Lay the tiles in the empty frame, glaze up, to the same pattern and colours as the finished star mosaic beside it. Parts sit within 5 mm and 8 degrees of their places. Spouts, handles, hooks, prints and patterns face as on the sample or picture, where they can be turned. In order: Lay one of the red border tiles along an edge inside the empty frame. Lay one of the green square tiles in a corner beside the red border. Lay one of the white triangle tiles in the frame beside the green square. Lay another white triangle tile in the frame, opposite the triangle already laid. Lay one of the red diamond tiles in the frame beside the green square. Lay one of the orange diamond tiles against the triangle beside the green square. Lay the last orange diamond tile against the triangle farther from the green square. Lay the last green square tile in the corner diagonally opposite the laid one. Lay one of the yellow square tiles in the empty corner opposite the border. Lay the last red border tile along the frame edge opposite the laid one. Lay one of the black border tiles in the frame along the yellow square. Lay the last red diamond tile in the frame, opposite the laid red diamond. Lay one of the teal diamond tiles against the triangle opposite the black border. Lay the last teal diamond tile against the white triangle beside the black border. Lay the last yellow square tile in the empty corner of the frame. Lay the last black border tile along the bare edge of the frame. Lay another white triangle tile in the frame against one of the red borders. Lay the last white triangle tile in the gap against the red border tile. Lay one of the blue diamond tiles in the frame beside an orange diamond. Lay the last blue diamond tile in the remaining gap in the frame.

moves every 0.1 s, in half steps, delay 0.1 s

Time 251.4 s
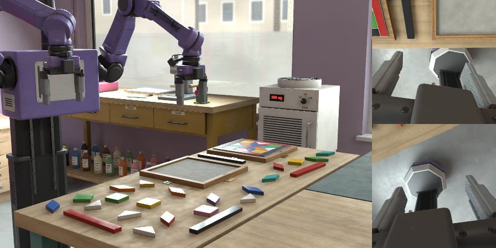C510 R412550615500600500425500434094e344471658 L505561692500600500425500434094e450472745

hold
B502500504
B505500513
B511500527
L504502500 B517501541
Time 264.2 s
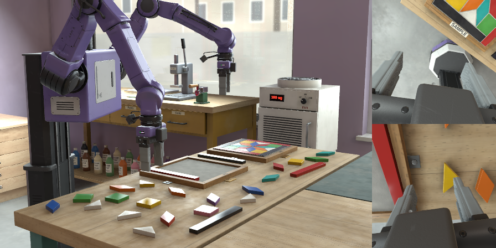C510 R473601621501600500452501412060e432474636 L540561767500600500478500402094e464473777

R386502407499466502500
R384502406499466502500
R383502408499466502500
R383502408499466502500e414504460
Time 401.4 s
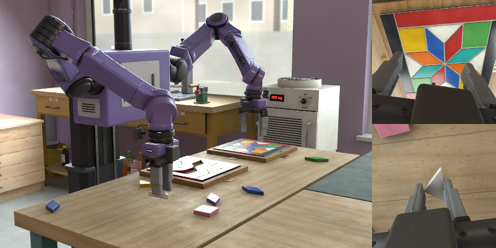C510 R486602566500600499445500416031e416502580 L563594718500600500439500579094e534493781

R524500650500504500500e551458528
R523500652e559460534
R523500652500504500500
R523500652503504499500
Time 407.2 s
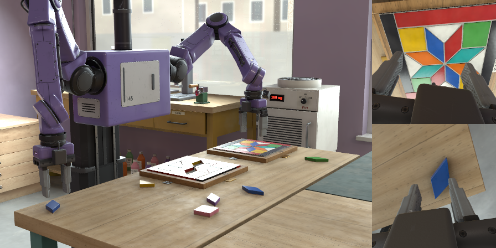C510 R415605569501600500420501440045e404475604 L563594718500600500439500579094e534493781

hold
hold
hold
hold
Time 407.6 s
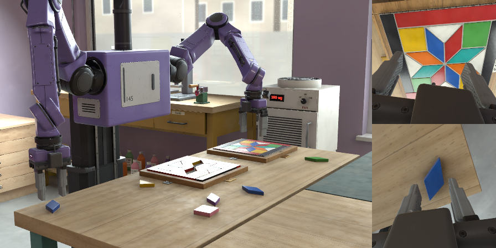C510 R413606569500600500420500441045e404475604 L563594718500600500439500579094e534493781

R501516498
R501530498500498500500
R500534500
R500530500
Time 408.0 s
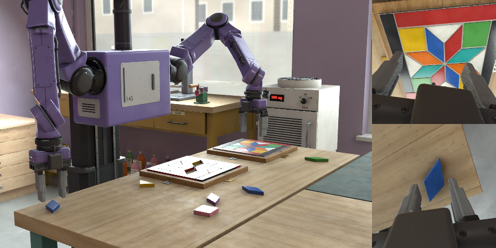C510 R413608569500600500420500440045e405476602 L563594718500600500439500579094e534493781

R500518500
hold
hold
R500500500500500500483
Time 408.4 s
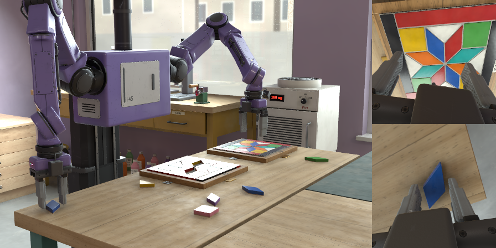C510 R413612569500600500420500440045e405479599 L563594718500600500439500579094e534493781

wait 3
R500500500500500500495
hold
hold
R500482500
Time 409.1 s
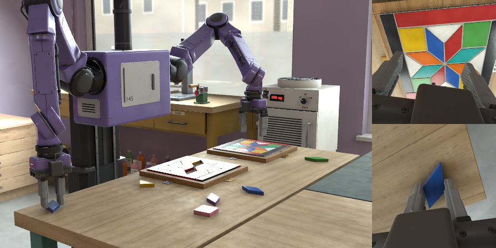C510 R413612569500600500420500440033e405479599 L563594718500600500439500579094e534493781

R505462503500498500500
R532444510500484500500
R564440522500466500500e532460552
R600454535500444500500
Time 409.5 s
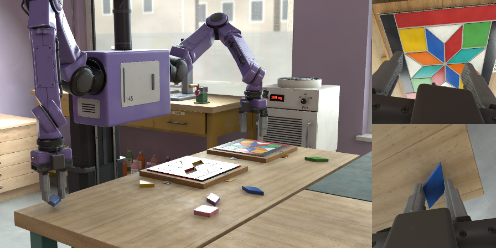C510 R415606569500600500422500437033e405476602 L563594718500600500439500579094e534493781

R626472546500424500500
R638488558502412501500
R641496564501404498500
R640500571501402498500
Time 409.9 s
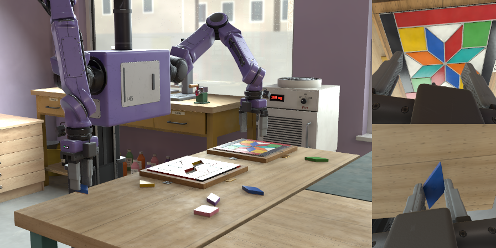C510 R433602576499600500452499412033e414472608 L563594718500600500439500579094e534493781

R638500577501402498500
R637500583501402498500
R634500588501402498500
R631500593501402498500
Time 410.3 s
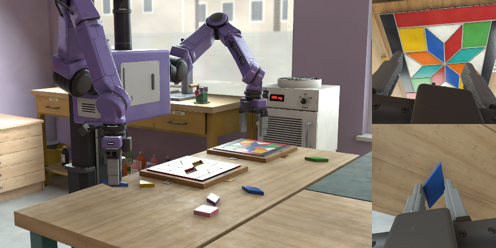C510 R454602588499600499502499400033e423471610 L563594718500600500439500579094e534493781

R627500598501402498500
R622500604501402498500
R619500609501402498500
R613500615503402499500
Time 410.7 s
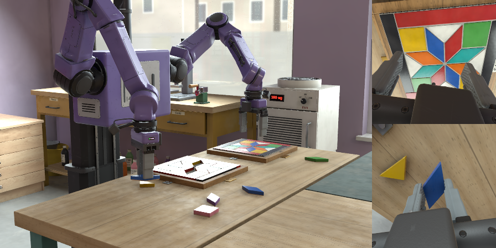C510 R474602603499600499552500414033e434473612 L563594718500600500439500579094e534493781

R611500619503402499500
R605500624504402498500
R599500626502402497500
R591502623502402497500
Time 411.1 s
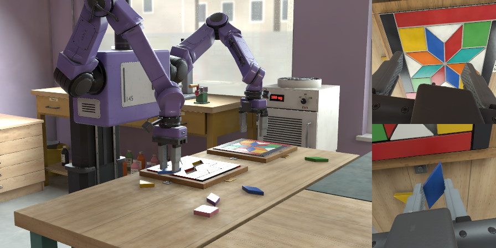C510 R490602621499600499587501451033e444476614 L563594718500600500439500579094e534493781

R581506617501404498500
R565514598503416499500
R546518575503432499500
R529516545501454498500
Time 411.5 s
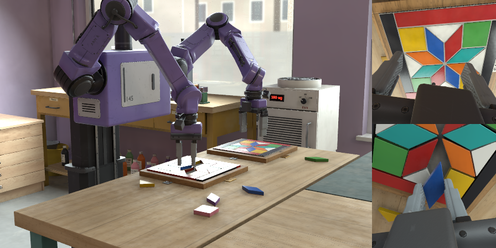C510 R502603638499600499600501498033e454481617 L563594718500600500439500579094e534493781

hold
hold
hold
hold
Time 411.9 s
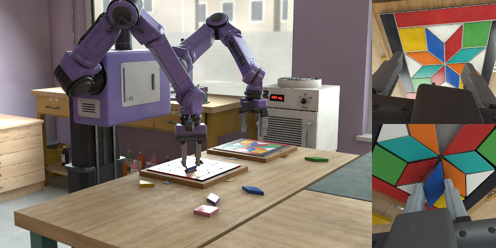C510 R504605642500600500599500514033e458484618 L563594718500600500439500579094e534493781

hold
R500506500
R498510499
R498516499500502500500
R500516500
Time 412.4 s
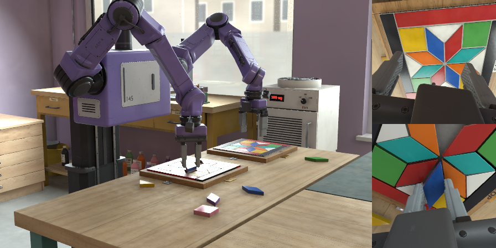C510 R504606642500600500599500514033e459485618 L563594718500600500439500579094e534493781

R500516500
R500512500
hold
R500504500
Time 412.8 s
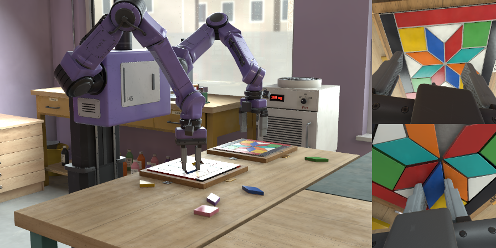C510 R504608642500600500599500513033e460486618 L563594718500600500439500579094e534493781

hold
hold
hold
R500500500500500500510
R500500500500500500505
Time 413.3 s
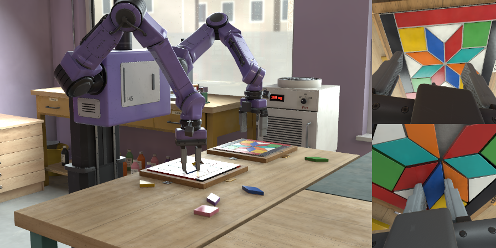C510 R504609642500600500599500513033e461486619 L563594718500600500439500579094e534493781

hold
hold
R500496500
R502482497
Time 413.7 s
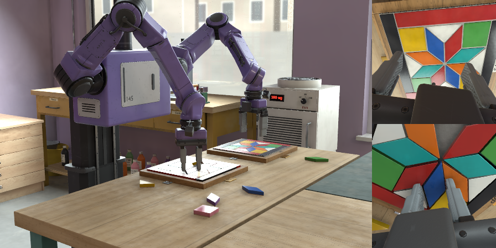C510 R504609642500600500599500513038e461486619 L563594718500600500439500579094e534493781

R512466488
R534460467500498500500
R559464442500494500508e486520447
R582476419502492501500
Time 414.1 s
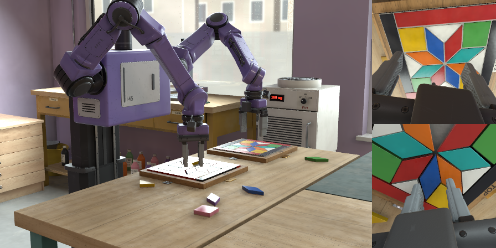C510 R507604640500600500599500513038e458485617 L563594718500600500439500579094e534493781

R600488401502490501500
R609496393500488500500
R611500390500488500500
R612500392498486499500
